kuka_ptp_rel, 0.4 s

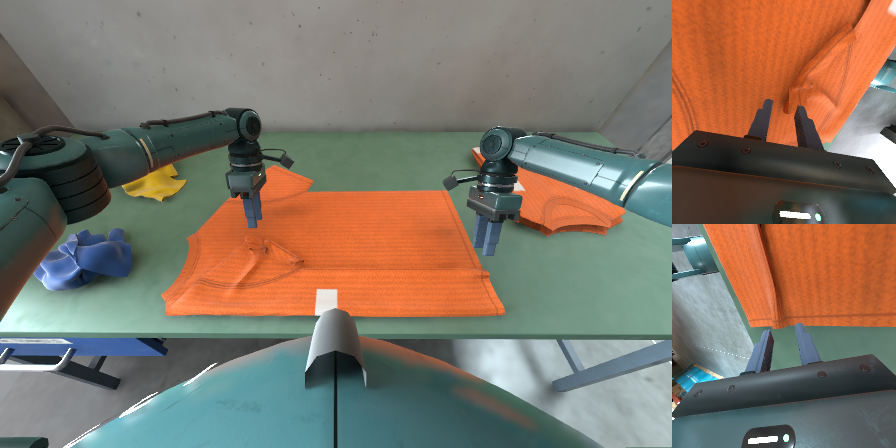R joints 78 44 -93 70 99 -104 -63, 448 -317 862, -50 1 -86, 86 -1 -50, 32. L joints 83 21 -100 51 103 -95 -60, 531 190 860, -36 1 -93, -93 0 36, 32. Torso joints 385. Base. Head 0 48. Camera 108 0 1311, 67 0 -74, 0 -100 0

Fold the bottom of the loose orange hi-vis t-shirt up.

R: PTP_REL {A1 4.16, A2 2.84, A3 -0.42, A4 5.11, A5 -0.85, A6 3.09, A7 1.96}
L: PTP_REL {A1 3.04, A2 2.86, A3 0.99, A4 6.04, A5 -2.13, A6 2.55, A7 2.99}
SET_torso({t1 -0.9})
